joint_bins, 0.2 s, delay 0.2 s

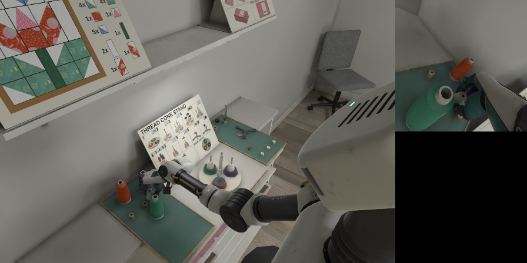R joints 37 4 51 30 -47 -39, 650 -205 56, 16 7 -98, 89 42 18, 24, tips 15 27 124, 24 66 126, 6 67 125, -10 41 58, -22 41 53. Torso joints 458. Base. Camera 42 238 941, 50 -62 -61, -78 -63 1

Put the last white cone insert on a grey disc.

116 127 150 99 124 171 25 128 128 128 128 128 128 128 128 128 128 128 128 128 128 128 128 128 128 128
